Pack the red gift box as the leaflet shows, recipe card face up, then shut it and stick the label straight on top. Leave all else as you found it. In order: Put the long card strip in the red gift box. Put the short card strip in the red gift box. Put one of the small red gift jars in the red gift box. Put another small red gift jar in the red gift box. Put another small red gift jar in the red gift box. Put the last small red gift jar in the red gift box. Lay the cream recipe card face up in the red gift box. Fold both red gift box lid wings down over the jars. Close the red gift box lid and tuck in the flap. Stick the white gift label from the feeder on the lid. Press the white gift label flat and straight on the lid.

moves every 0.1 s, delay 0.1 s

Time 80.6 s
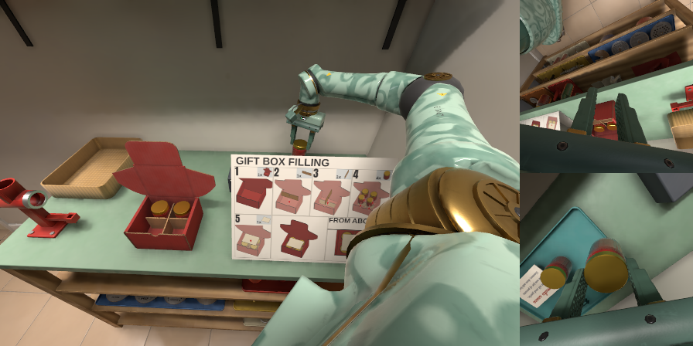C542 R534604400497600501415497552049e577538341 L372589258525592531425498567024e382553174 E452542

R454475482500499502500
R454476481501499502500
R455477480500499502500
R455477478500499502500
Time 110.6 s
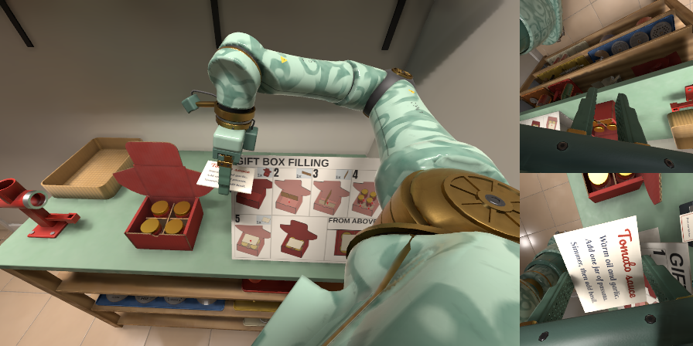C542 R480579330485599494508507599084e558539349 L372589258525592531425498567024e382553175 E452542

R452530500502498498500
R452532504502498498500
R453533508503499498500
R454533511503499497500
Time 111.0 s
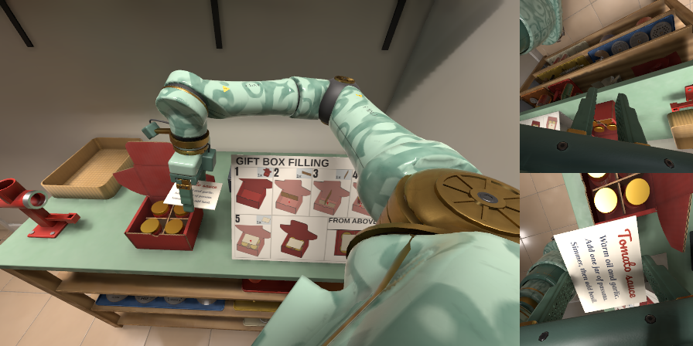C542 R461591330489599496506504600084e536544351 L372589258525592531425498567024e382553175 E452542

R456533514503499497500
R458534515502499497500
R459536517502498496500
R463537517502498496500
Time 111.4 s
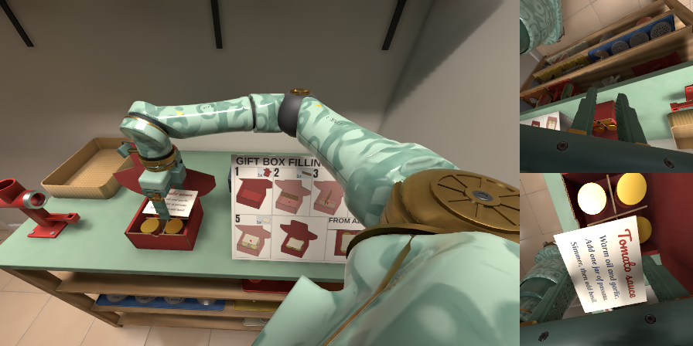C542 R442605335494600499505501600084e517548347 L372589258525592531425498567024e382553175 E452542

R474533513501499497500
R486527508500500498500
R495515503
R498506501
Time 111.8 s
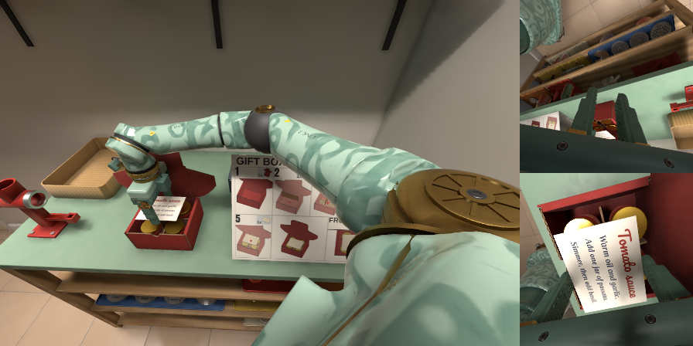C542 R431618341500600500504500600084e503554340 L372589258525592531425498567024e382553174 E452542

hold
hold
R502503499
R503508498
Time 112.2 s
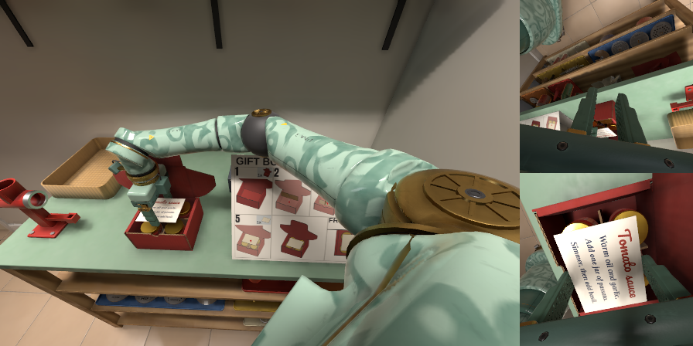C542 R430620341500600500504500600084e502555339 L372589258525592531425498567024e382553174 E452542

R503511498500501500500
R502512499
R501512499
R501512499
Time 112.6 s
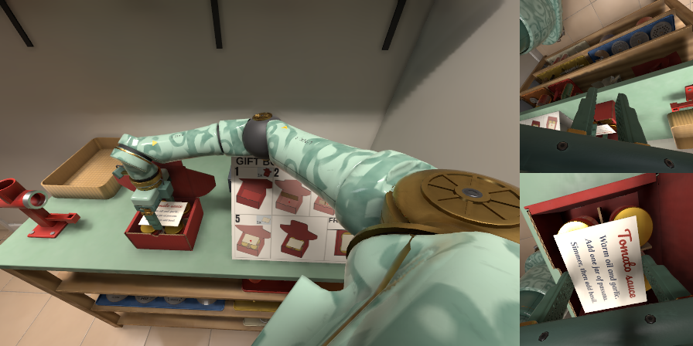C542 R431624341500600500505500600084e503557339 L372589258525592531425498567024e382553174 E452542

R500509500
R500506500
hold
hold
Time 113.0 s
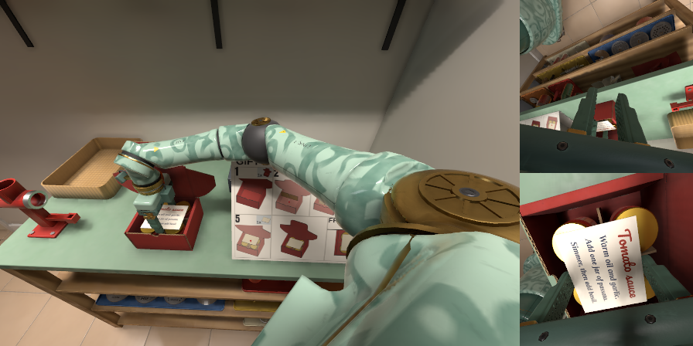C542 R431627341500600501505499600084e502559339 L372589258525592531425498567024e382553175 E452542

hold
R500500500500500500500
hold
hold
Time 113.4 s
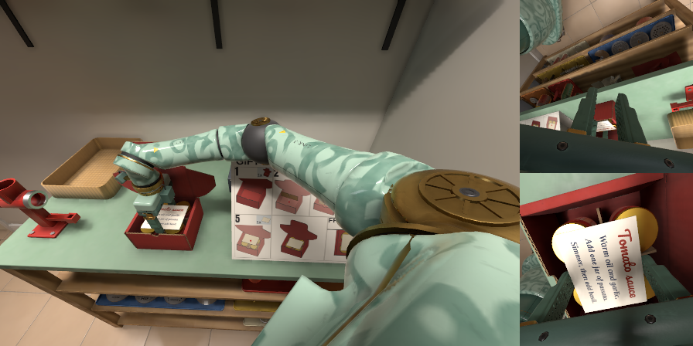C542 R431627341500600502505498600084e502559339 L372589258525592531425498567024e382553175 E452542

hold
hold
R501500500499500500508
hold
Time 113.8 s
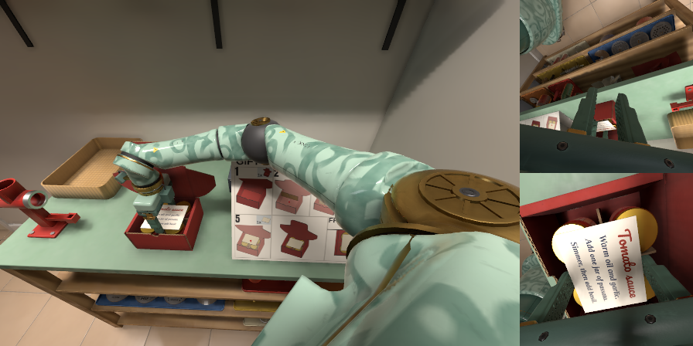C542 R431627341500600501505499600084e502559338 L372589258525592531425498567024e382553175 E452542

hold
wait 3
R500499500
R501497500
R501490499499499500500
